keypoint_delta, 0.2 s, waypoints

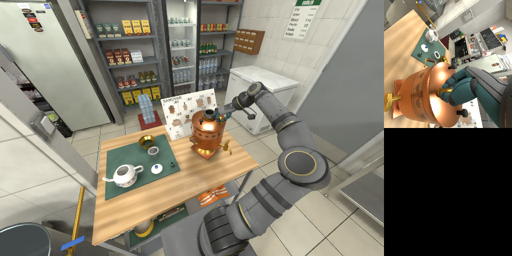R 149 412 530, -2 96 28, -100 -5 8, 9, tips 14 31 103, 18 52 105, 3 54 106. Base. Camera 1559, 0 66 75, 100 0 0

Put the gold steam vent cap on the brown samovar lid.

R499490500492500502509501500t500510496i499492497m501496499 B500500500
